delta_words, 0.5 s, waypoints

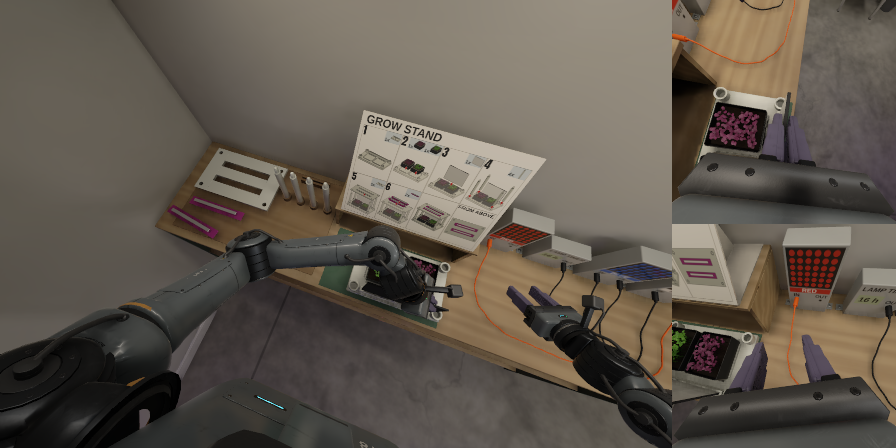R 497 649 58, 0 71 71, 100 0 0, 50. L 249 659 28, 57 80 -20, -33 0 -94, 8. Base. Head 20 69. Camera 854, 0 93 36, 100 0 0

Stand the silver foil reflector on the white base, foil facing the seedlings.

R right 0 L right 1 down 11 tipright 1 open 15 B500500500
